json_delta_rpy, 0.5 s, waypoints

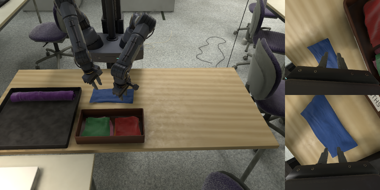R 473 -48 75, -13 22 -97, 83 -51 -23, 29. L 568 107 75, -26 2 -96, 81 -54 -23, 29. Base. Camera 1502 191 927, -74 2 -67, 2 100 1

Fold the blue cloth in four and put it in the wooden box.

{"right": {"position": {"x": -44.1, "y": 46.9, "z": -5.2}, "rotation": {"roll": 0.9, "pitch": -10.5, "yaw": -34.1}, "grip": 0.32}, "left": {"position": {"x": -6.9, "y": -45.9, "z": -5.6}, "rotation": {"roll": -9.5, "pitch": -3.9, "yaw": -31.1}, "grip": 0.32}, "base": {"forward": 0.0, "left": -0.1, "turn_left": 0.0}}
